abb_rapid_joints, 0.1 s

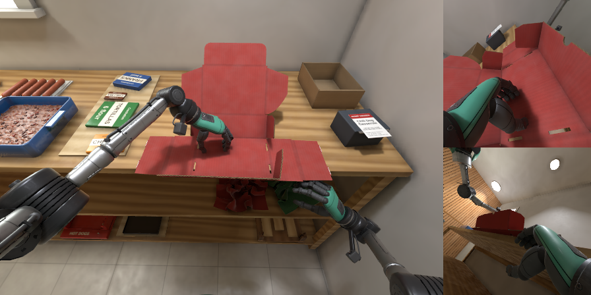R joints 24 19 2 27 131 -103 -128, 439 -220 780, 42 87 -25, 10 23 97, 53, tips 15 13 125, 21 81 125, 4 81 125, -12 81 122, -27 84 110. L joints 53 21 -45 70 73 -73 -50, 553 48 867, -2 -1 -100, -21 98 -1, 53, tips 15 -13 124, 21 -81 125, 4 -81 125, -12 -82 122, -27 -84 109. Torso joints 290. Base. Head 3 43. Camera 116 4 1344, 68 3 -73, 5 -100 0
T_ROB_R: MoveAbsJ [23.6,19.0,2.0,27.0,131.5,-102.9,-128.5], vmax, fine, tool0;
T_ROB_R: g_MoveTo 53.0;
T_ROB_R: Set_thumb [15.0,13.1,124.6];
T_ROB_R: Set_index [20.7,81.1,125.2];
T_ROB_R: Set_middle [3.8,81.1,125.2];
T_ROB_R: Set_ring [-12.5,81.0,121.6];
T_ROB_R: Set_little [-27.2,83.6,109.6];
T_ROB_L: MoveAbsJ [53.0,20.6,-45.1,69.9,73.4,-73.0,-49.8], vmax, fine, tool0;
T_ROB_L: g_MoveTo 53.3;
T_ROB_L: Set_thumb [15.3,-12.7,124.3];
T_ROB_L: Set_index [21.3,-81.0,125.4];
T_ROB_L: Set_middle [4.3,-80.9,125.3];
T_ROB_L: Set_ring [-12.1,-81.8,121.7];
T_ROB_L: Set_little [-27.3,-83.8,109.3];
Set_torso [289.6];
Set_base [0.0,0.0,0.0];
Set_head [2.6,42.7];

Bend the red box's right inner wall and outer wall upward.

T_ROB_R: MoveAbsJ [15.5,21.5,2.2,43.6,134.2,-95.2,-121.6], vmax, fine, tool0;
T_ROB_R: g_MoveTo 53.3;
T_ROB_R: Set_thumb [15.1,12.8,124.6];
T_ROB_R: Set_index [20.9,81.1,125.3];
T_ROB_R: Set_middle [3.7,80.6,125.1];
T_ROB_R: Set_ring [-12.5,81.7,121.5];
T_ROB_R: Set_little [-27.3,83.5,109.6];
T_ROB_L: MoveAbsJ [52.7,20.1,-45.5,68.1,73.3,-72.8,-50.8], vmax, fine, tool0;
T_ROB_L: g_MoveTo 58.4;
T_ROB_L: Set_thumb [15.8,-10.8,124.5];
T_ROB_L: Set_index [21.1,-80.7,125.6];
T_ROB_L: Set_middle [4.0,-87.8,127.3];
T_ROB_L: Set_ring [-12.1,-81.2,121.7];
T_ROB_L: Set_little [-27.6,-83.6,109.3];
Set_base [0.1,0.0,0.0];
